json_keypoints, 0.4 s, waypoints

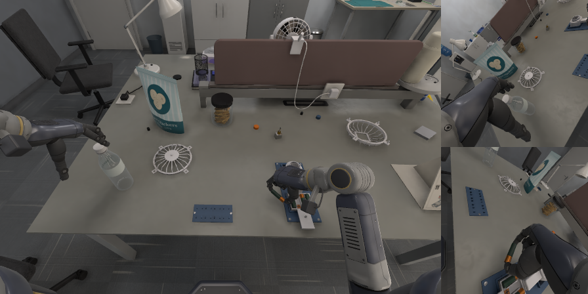R 406 -187 69, 0 1 -100, 71 70 0, 29, tips 15 17 124, 15 76 125, 6 45 63, -10 43 56, -22 42 51. L 407 338 254, 0 0 -100, -91 42 0, 96, tips 15 12 123, 21 -106 124, 4 -106 125, -13 -107 122, -28 -104 102. Base. Head 0 48. Camera 111 1 626, 67 0 -74, 0 -100 0
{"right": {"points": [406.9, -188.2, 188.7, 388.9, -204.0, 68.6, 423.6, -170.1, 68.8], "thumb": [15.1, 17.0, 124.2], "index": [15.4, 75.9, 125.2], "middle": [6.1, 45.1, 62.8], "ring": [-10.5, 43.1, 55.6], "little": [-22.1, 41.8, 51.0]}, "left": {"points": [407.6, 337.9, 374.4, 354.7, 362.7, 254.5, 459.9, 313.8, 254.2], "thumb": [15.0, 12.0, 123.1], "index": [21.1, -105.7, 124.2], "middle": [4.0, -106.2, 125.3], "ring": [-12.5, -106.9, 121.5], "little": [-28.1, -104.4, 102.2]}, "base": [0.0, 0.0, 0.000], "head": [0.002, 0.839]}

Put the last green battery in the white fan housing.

{"right": {"points": [416.1, -246.0, 186.3, 398.9, -250.2, 66.3, 432.4, -242.0, 66.2], "thumb": [16.1, 30.5, 122.2], "index": [16.2, 62.6, 123.0], "middle": [6.1, 44.4, 63.3], "ring": [-10.2, 42.8, 55.7], "little": [-21.6, 41.7, 50.9]}, "left": {"points": [406.8, 338.8, 374.0, 354.5, 362.9, 253.8, 460.3, 315.3, 254.2]}, "base": [-0.1, 0.0, 0.000], "head": [-0.001, 0.845]}
